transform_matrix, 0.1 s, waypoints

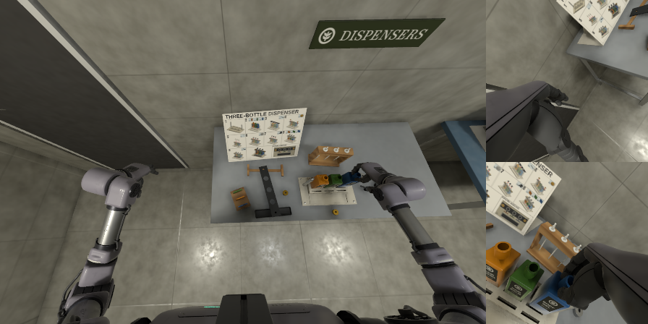R 418 -545 175, 0 0 -100, 100 0 0, 15, tips 15 32 124, 22 61 125, 5 63 125, -12 43 56, -28 40 50. L 394 404 240, -22 22 -95, -92 26 28, 96, tips 15 12 123, 26 -105 124, 5 -106 125, -16 -106 122, -40 -102 103. Base. Camera 216 -2 917, 36 -1 -93, -3 -100 0
right matrix: -0.004 1.000 0.005 0.418 1.000 0.004 -0.003 -0.545 -0.003 0.005 -1.000 0.175; gripper: 0.015; thumb: 0.015 0.032 0.124; index: 0.022 0.061 0.125; middle: 0.005 0.063 0.125; ring: -0.012 0.043 0.056; little: -0.028 0.040 0.050
left matrix: -0.310 -0.924 -0.223 0.394 -0.939 0.261 0.222 0.404 -0.147 0.278 -0.949 0.240; gripper: 0.096; thumb: 0.015 0.012 0.123; index: 0.026 -0.105 0.124; middle: 0.005 -0.106 0.125; ring: -0.016 -0.106 0.122; little: -0.040 -0.102 0.103
base: 0.000 0.000 0.000

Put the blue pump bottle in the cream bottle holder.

right matrix: 0.006 1.000 0.006 0.417 1.000 -0.006 0.003 -0.544 0.003 0.006 -1.000 0.172; gripper: 0.000; thumb: 0.020 0.071 0.104; index: 0.020 0.041 0.116; middle: 0.005 0.044 0.115; little: -0.027 0.039 0.051
left matrix: -0.307 -0.927 -0.215 0.394 -0.940 0.260 0.221 0.404 -0.149 0.270 -0.951 0.240
